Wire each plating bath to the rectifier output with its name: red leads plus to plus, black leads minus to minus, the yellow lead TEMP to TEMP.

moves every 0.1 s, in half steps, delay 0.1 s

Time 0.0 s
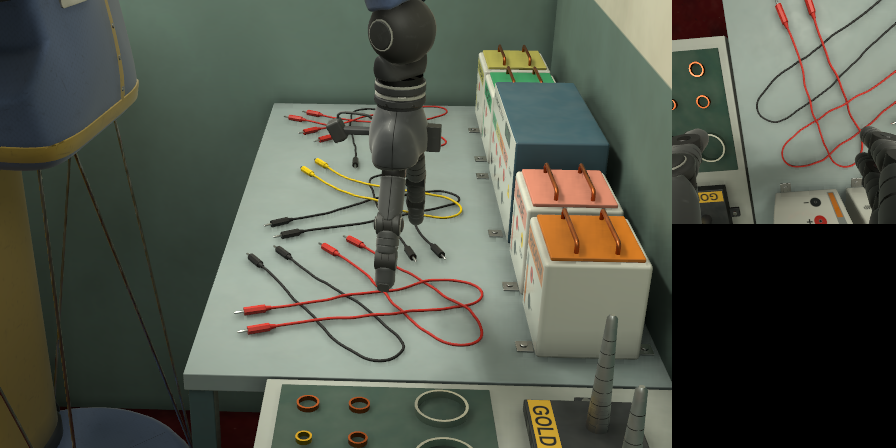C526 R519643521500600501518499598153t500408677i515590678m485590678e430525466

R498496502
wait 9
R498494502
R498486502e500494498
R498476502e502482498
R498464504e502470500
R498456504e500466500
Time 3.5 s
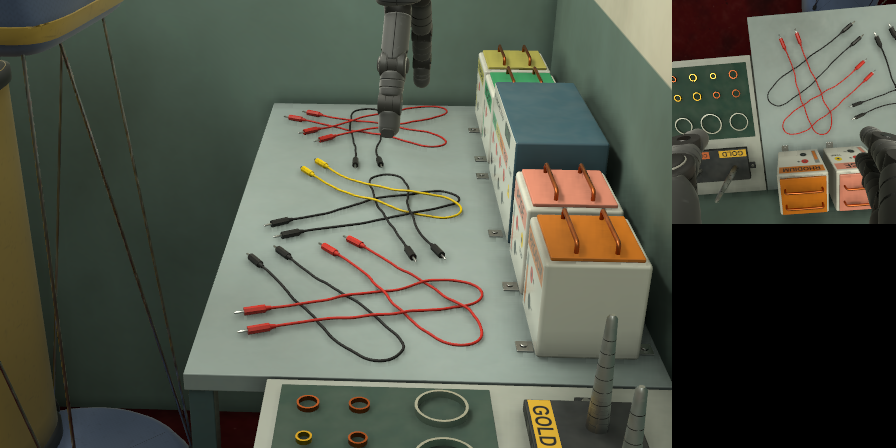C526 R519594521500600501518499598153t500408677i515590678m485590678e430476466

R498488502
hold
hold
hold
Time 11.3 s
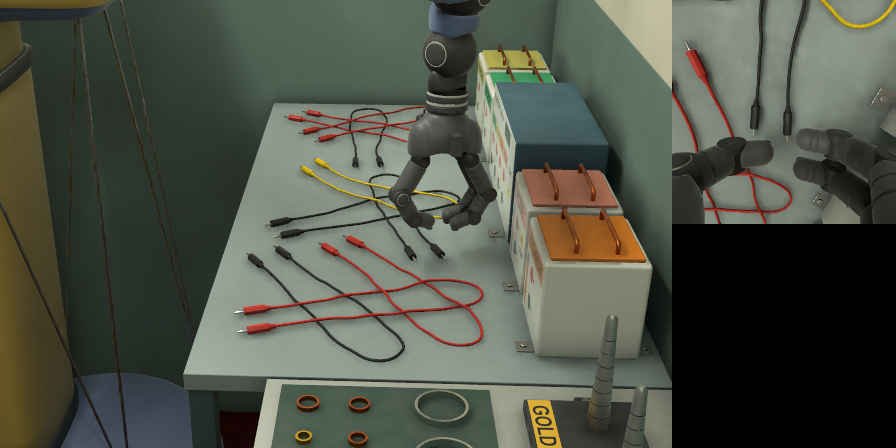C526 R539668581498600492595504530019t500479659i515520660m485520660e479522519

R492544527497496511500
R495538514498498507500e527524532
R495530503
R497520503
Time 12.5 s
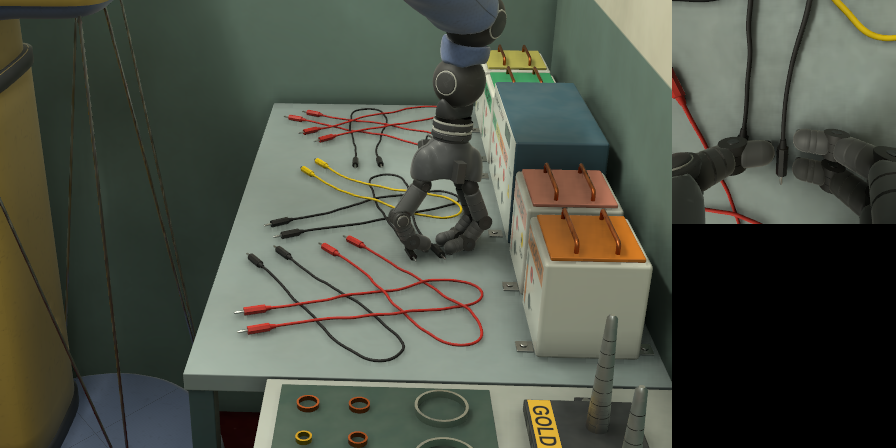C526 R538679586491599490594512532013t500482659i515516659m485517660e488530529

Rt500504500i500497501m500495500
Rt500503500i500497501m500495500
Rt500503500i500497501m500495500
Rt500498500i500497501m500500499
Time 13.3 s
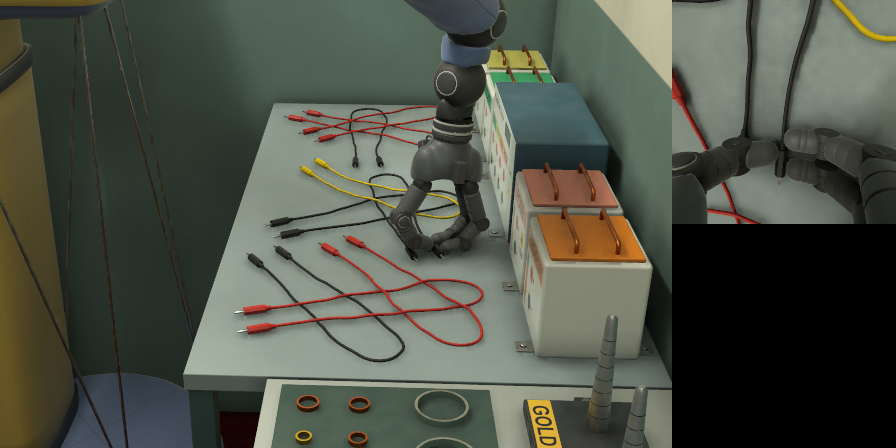C526 R538679586490599490594513532006t500483658i515508659m485513660e488530529

Ri500500501
Rt500504499i500499500m500498499
hold
Rm500497499
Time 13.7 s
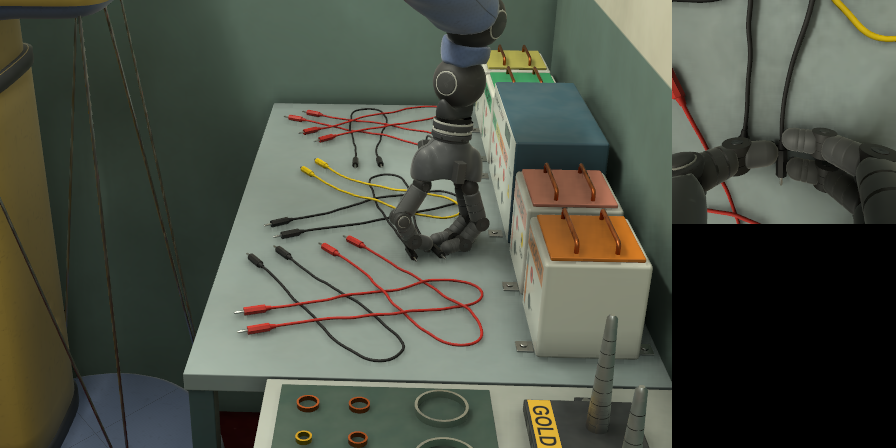C526 R538679586490599490594513532004t500484658i515508659m485513660e488530529

Rt500503499
hold
hold
R496496501
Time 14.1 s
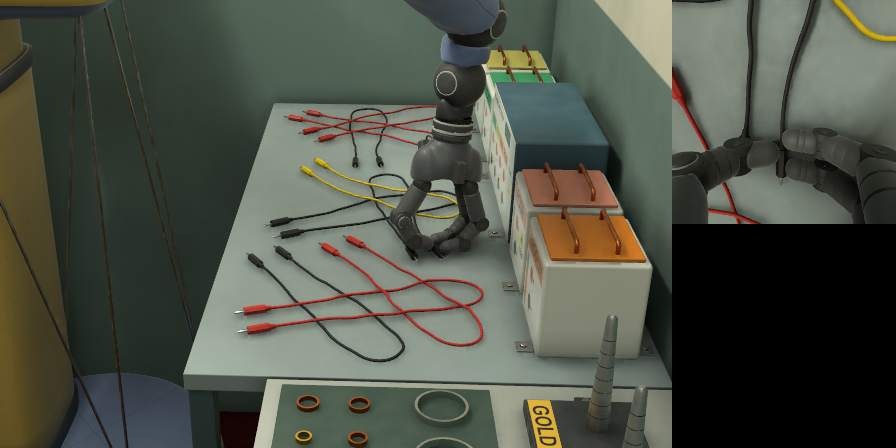C526 R538679586490599490594513532004t500484658i515508659m485513660e488530529

R499492502500500500500
R499490502
Rt500503499i500498499
R499492502t500504499m500497499
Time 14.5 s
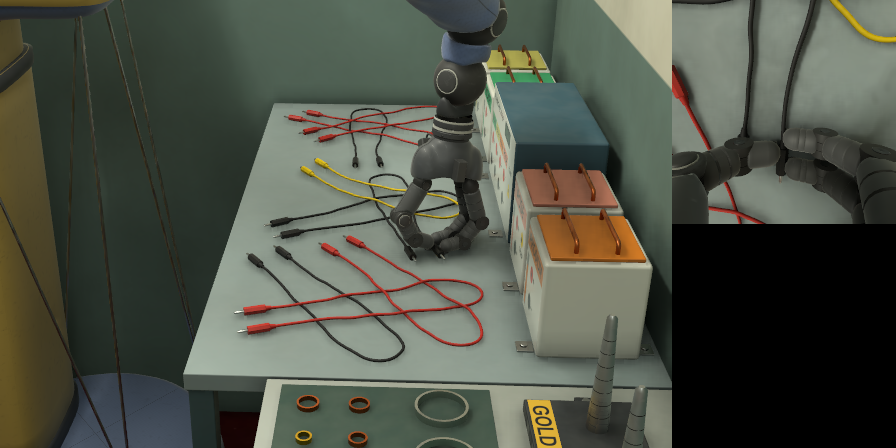C526 R538678586490599490594513532003t500485658i515508660m485512660e488529529

R499492502t500504498i500497499
R499492502t500505498
R499492502i500496498m500496498
R498488500t500506497i500495498m500495498
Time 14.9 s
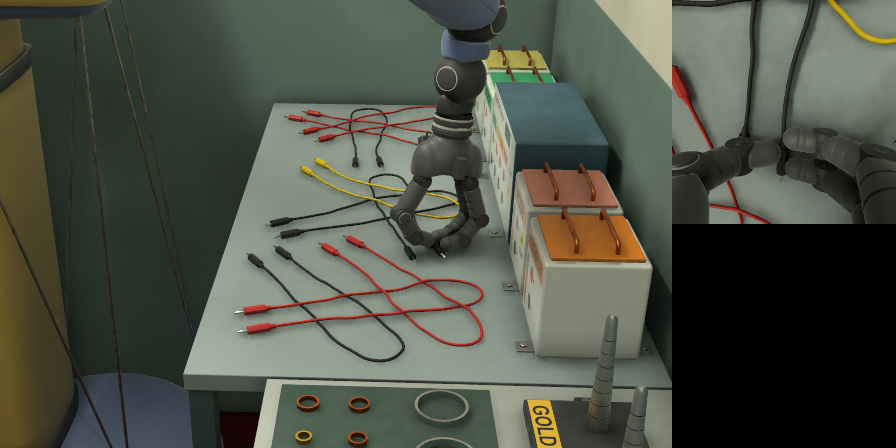C526 R538677586490599490594513532003t500485659i515509660m485512660e488529529

R498482500i500495497
R499460502
R498438509500494500500t500507496i500494497m500493497e496466493
R497424530501472498500e504454501
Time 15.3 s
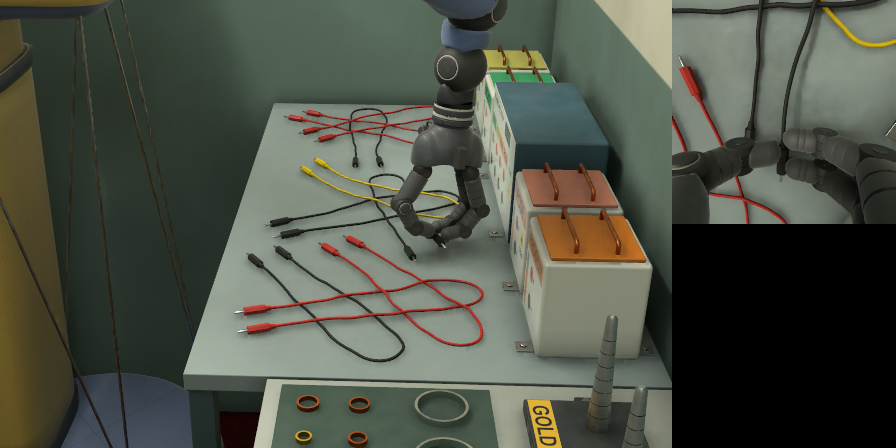C526 R538670586491599490593512534003t500485659i515508660m485512660e487524527

R496426559501450496500t500508495i500493496m500493496e516452514
R496446583502434493500e525468527
R494470598503426495500t500509495i500492496m500492496e533482539
R496488604505424495500e536490544
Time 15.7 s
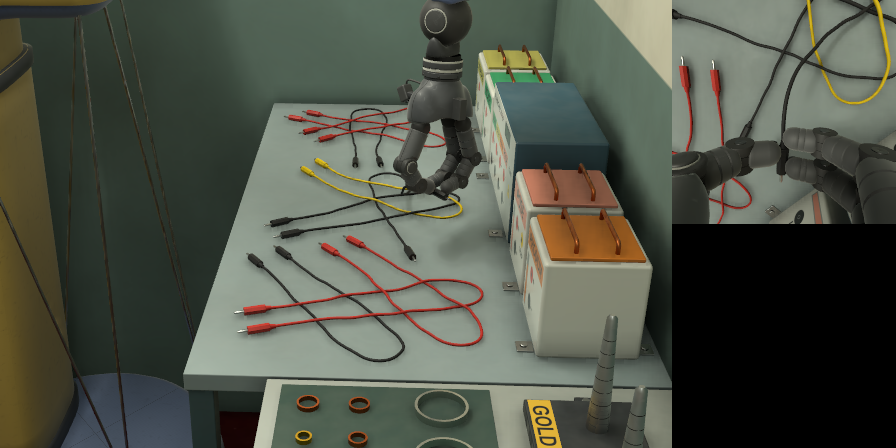C526 R537658602500599490569508572002t500485659i515508661m485512660e491516532

R498496606507424494500t500510494i500491495m500491495e534498543
R502502605509424496500
R509512601507428496500t500512493i500491494m500490495
R538528583506448499500
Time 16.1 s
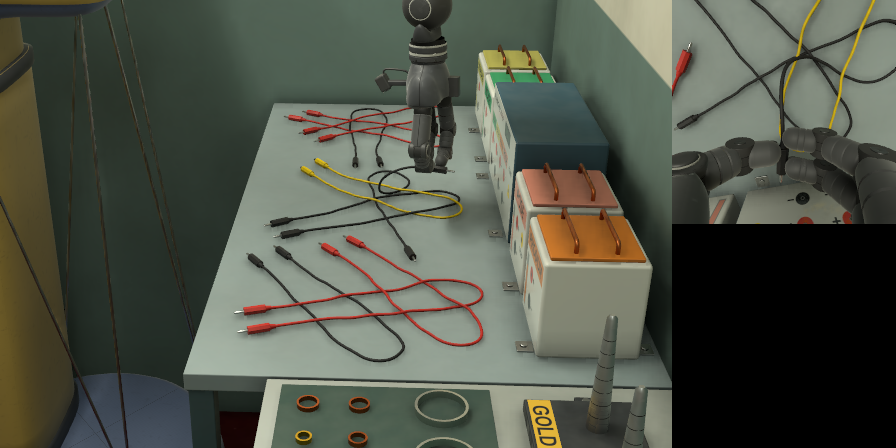C526 R539659624507600496521502598002t500485659i515508661m485512661e499516543

R561544563506470499500e537524557
R562546534504486499500t500513492i500489493m500489494
R550534510
R526514497t500514491m500488493
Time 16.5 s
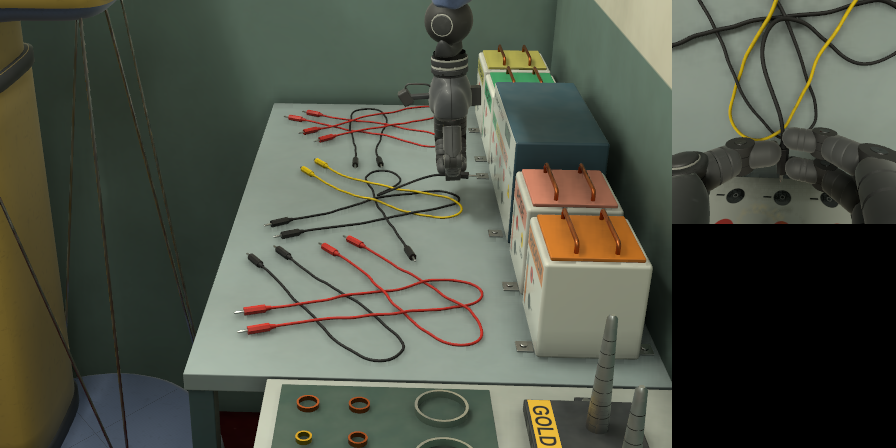C526 R551669633507600499506500600002t500486659i515508661m485512661e505521553

hold
R498496500t500515491i500488493m500487493
hold
Rt500516490i500487492m500486492
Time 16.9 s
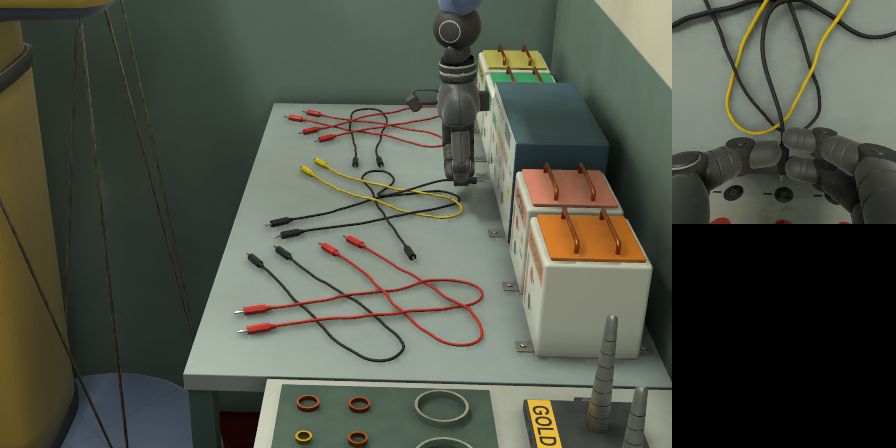C526 R552669632508600500506500600002t500486659i515508661m485512661e505521553

hold
R500498502
R505498503t500517489i500486491m500485492
R509498504500500498500
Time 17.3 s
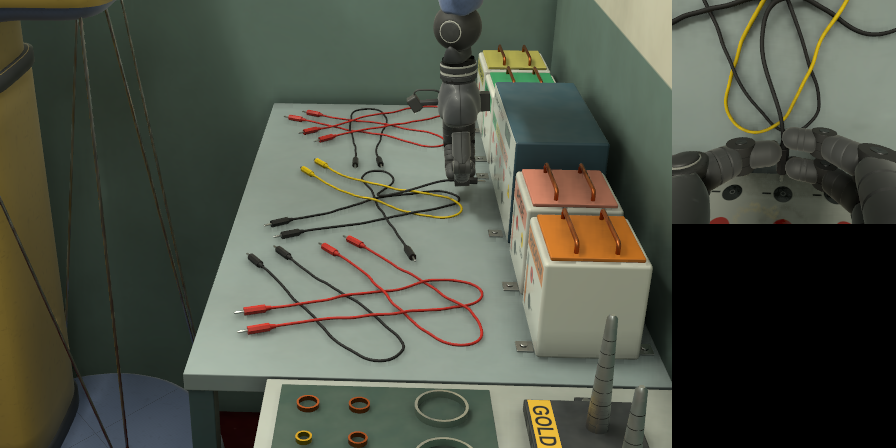C526 R553669633508600500506500600002t500486659i515508661m485513661e505522553

R511498503t500518488i500485490m500484491
R511500501
R511500503
R507498502t500519487i500484490m500483490
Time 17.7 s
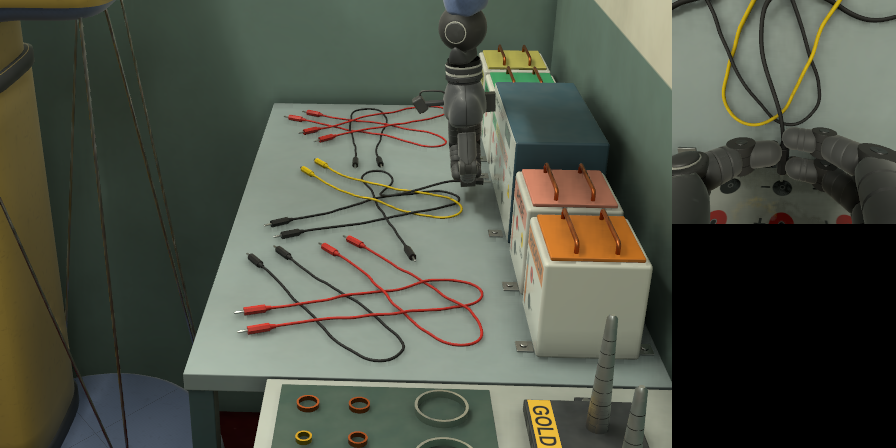C526 R555670633508600500506500600002t500486659i515508661m485513661e506522554

R503498503
R499498502t500520486i500483489m500482489
hold
hold
R500498502500498498500t500521485i500482488m500481489
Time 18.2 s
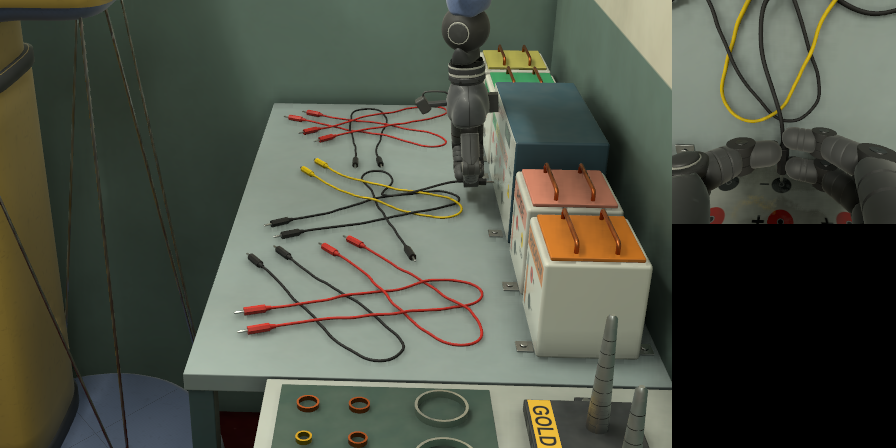C526 R556670633509600500506500600002t500486659i515508661m485513661e506522555

R504498501
R506500500t500522484i500481487m500480488
R507502502
R509502502
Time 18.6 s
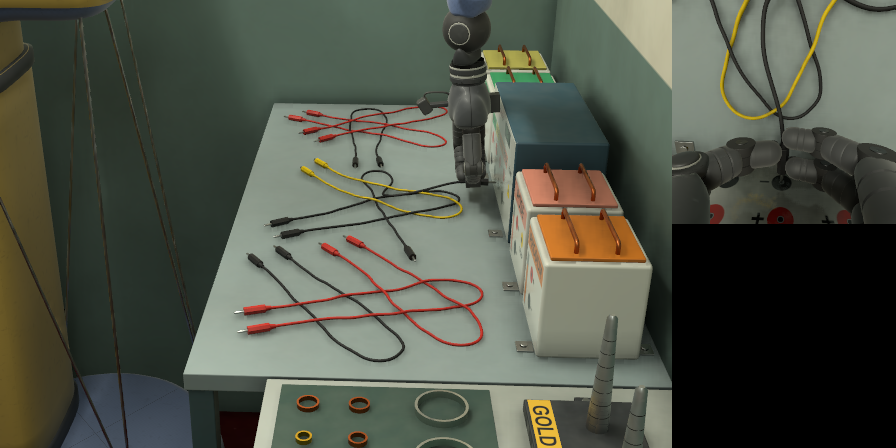C526 R558670633509600500505500600002t500486659i515508661m485513661e506523555

R509500502t500523483i500480487m500479487
R509496502
R509498502
R511498501
